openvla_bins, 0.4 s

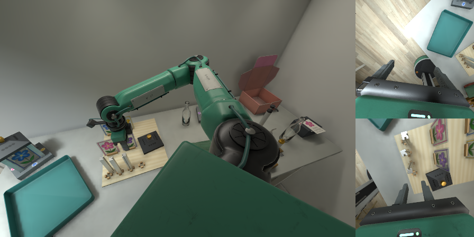R -231 115 593, 0 71 70, -25 -68 69, 36. L -659 259 100, 0 71 70, 55 -59 60, 110. Base. Head -57 44. Camera 718, 0 -71 -70

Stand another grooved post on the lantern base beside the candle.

110 154 134 128 126 124 83 128 128 128 128 128 128 255 128 128 128 128 128
